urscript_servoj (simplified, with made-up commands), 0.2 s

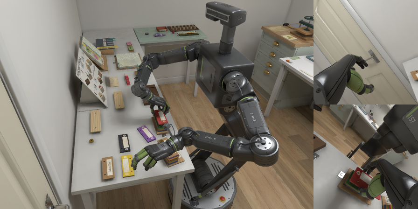R joints 73 21 -86 90 114 -99 -111, 339 -52 77, -7 7 -100, -100 -2 7, 51, tips 14 14 124, 23 79 125, 6 79 125, -10 41 59, -21 41 53. L joints 51 78 -72 123 -13 -63 100, 524 389 179, 64 21 -74, -70 -24 -68, 60, tips 14 -9 125, 24 -84 125, 6 -84 125, -10 -40 66, -21 -39 60. Torso joints 464. Base. Camera 603 979 927, -19 -78 -60, -97 23 1
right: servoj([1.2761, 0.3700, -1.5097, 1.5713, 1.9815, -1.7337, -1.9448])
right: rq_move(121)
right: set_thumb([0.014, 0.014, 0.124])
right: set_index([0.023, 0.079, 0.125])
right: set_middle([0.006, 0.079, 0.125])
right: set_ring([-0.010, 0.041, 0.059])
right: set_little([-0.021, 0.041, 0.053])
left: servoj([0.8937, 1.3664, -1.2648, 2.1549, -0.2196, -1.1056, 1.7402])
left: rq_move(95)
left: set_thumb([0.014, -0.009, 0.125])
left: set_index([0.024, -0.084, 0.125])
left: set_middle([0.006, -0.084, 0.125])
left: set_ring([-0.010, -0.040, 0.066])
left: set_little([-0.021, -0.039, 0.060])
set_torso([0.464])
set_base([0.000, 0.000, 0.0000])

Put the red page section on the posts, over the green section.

right: servoj([1.2779, 0.3676, -1.5208, 1.5659, 1.9786, -1.7272, -1.9520])
right: rq_move(160)
right: set_thumb([0.015, 0.020, 0.123])
right: set_index([0.024, 0.076, 0.125])
right: set_middle([0.006, 0.076, 0.125])
right: set_ring([-0.010, 0.041, 0.060])
left: servoj([0.8930, 1.3658, -1.2653, 2.1548, -0.2209, -1.1062, 1.7405])
left: set_thumb([0.015, -0.009, 0.125])
left: set_little([-0.021, -0.039, 0.059])
set_base([0.000, 0.000, -0.0002])
